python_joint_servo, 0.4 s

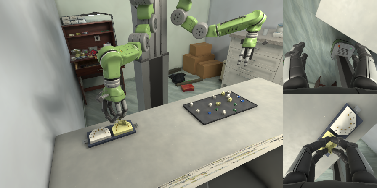R joints 54 -22 76 45 143 111 -118, 328 -554 85, 6 -12 -99, -89 -46 0, 0, tips 18 -5 146, 18 8 146, -18 12 146, -18 -12 147. L joints 30 -29 75 62 53 -139 126, 399 380 122, 0 0 -100, 23 -97 0, 126, tips 18 74 147, 18 -74 147, -18 -74 147, -18 74 147. Torso joints 823. Base. Camera 843 -742 504, -73 47 -50, 57 81 -7
right.servo_j([0.951, -0.392, 1.331, 0.787, 2.487, 1.942, -2.059])
right.gripper.move(0.000)
right.move_thumb(0.018, -0.005, 0.146)
right.move_index(0.018, 0.008, 0.146)
right.move_middle(-0.018, 0.012, 0.146)
right.move_ring(-0.018, -0.012, 0.147)
left.servo_j([0.521, -0.502, 1.311, 1.081, 0.925, -2.421, 2.205])
left.gripper.move(0.126)
left.move_thumb(0.018, 0.074, 0.147)
left.move_index(0.018, -0.074, 0.147)
left.move_middle(-0.018, -0.074, 0.147)
left.move_ring(-0.018, 0.074, 0.147)
torso.move(0.823)
base.move(0.000, 0.000, 0.000)

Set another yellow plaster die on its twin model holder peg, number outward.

right.servo_j([0.972, -0.363, 1.298, 0.770, 2.509, 1.905, -2.079])
right.move_thumb(0.018, -0.002, 0.145)
right.move_index(0.018, 0.004, 0.145)
right.move_middle(-0.018, 0.007, 0.144)
right.move_ring(-0.018, -0.006, 0.145)
left.servo_j([0.521, -0.502, 1.311, 1.082, 0.924, -2.421, 2.205])
